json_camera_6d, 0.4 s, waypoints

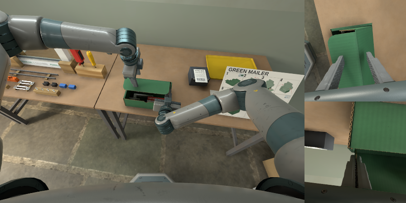R 95 -59 798, 16 -60 78, -98 -17 7, 2. L -79 -115 708, 4 31 95, 14 -94 30, 58. Base. Head 0 56. Camera 735, 0 -56 -83
{"right": {"position": [0.095, -0.059, 0.798], "rotation": [-0.092, 0.783, 0.616, -0.982, -0.172, 0.072], "gripper": 0.002}, "left": {"position": [-0.079, -0.115, 0.708], "rotation": [-0.989, -0.122, 0.078, 0.140, -0.943, 0.303], "gripper": 0.058}, "base": [0.000, 0.000, 0.000], "head": [-0.001, 0.978]}

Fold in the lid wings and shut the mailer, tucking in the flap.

{"right": {"position": [0.095, -0.059, 0.798], "rotation": [-0.096, 0.795, 0.598, -0.982, -0.175, 0.074], "gripper": 0.000}, "left": {"position": [-0.076, -0.113, 0.750], "rotation": [-0.990, -0.117, 0.074, 0.138, -0.882, 0.452], "gripper": 0.059}, "base": [0.000, 0.000, 0.000], "head": [-0.001, 0.977]}
